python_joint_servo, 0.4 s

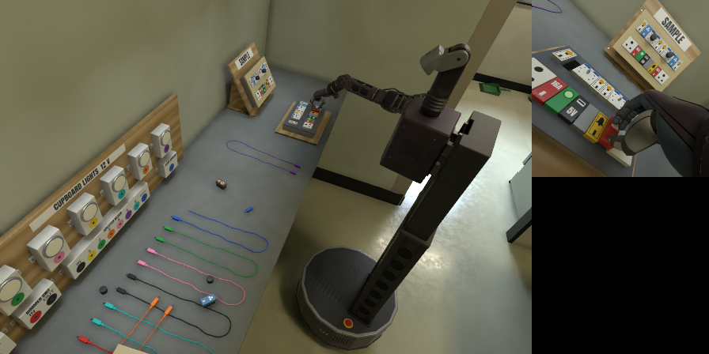R joints 41 50 -32 62 69 -54 -20, 580 -395 81, 2 1 -100, 97 22 2, 13, tips 13 26 103, 20 52 104, 5 51 104, -8 34 54, -18 33 49. Torso joints 744. Base. Camera 4 1063 1026, 35 -63 -70, -82 -57 10
arm.servo_j([0.717, 0.876, -0.557, 1.090, 1.207, -0.935, -0.349])
arm.gripper.move(0.013)
arm.move_thumb(0.013, 0.026, 0.103)
arm.move_index(0.020, 0.052, 0.104)
arm.move_middle(0.005, 0.051, 0.104)
arm.move_ring(-0.008, 0.034, 0.054)
arm.move_little(-0.018, 0.033, 0.049)
torso.move(0.744)
base.move(0.000, 0.000, 0.000)

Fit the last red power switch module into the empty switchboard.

arm.servo_j([0.709, 0.837, -0.559, 1.014, 1.214, -0.895, -0.408])
arm.gripper.move(0.000)
arm.move_thumb(0.014, 0.035, 0.101)
arm.move_index(0.019, 0.048, 0.103)
arm.move_middle(0.005, 0.048, 0.103)
arm.move_ring(-0.008, 0.034, 0.051)
arm.move_little(-0.017, 0.033, 0.046)
